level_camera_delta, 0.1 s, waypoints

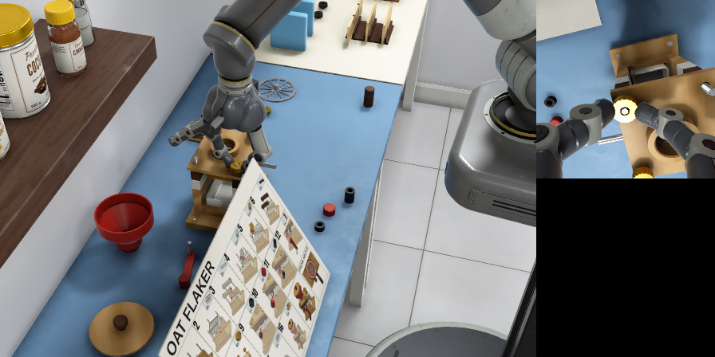R -65 928 1071, -2 100 1, -84 -2 54, 18, tips 0 -23 176, 30 127 155, 0 19 177, -30 111 168. Base. Camera 1098, 0 67 74, 100 1 0

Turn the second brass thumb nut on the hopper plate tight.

R500500500500606500485t500523489i500500500m500466483r500504497 B500500500
